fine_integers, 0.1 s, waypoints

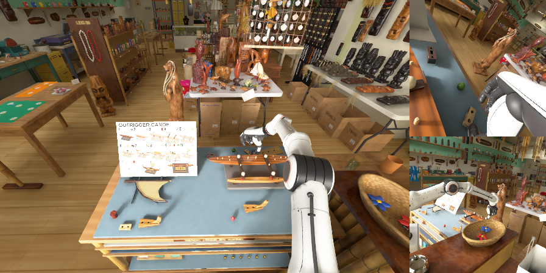R 840 229 46, 0 0 -100, 56 83 0, 34, tips 22 28 162, 22 105 163, 9 62 105, -14 57 94, -30 56 84. Base. Camera 23 190 758, 72 30 -62, 38 -92 0
83969,22861,4630,9164,30025,41,3399,2194,2787,16182,2208,10455,16250,867,6177,10544,-1412,5731,9357,-3017,5570,8449,0,0,0

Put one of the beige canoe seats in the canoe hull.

83942,22815,4368,9296,29963,1,3319,2127,2770,16181,2210,10450,16255,861,6163,10553,-1424,5809,9298,-3009,5574,8306,1,-6,-1
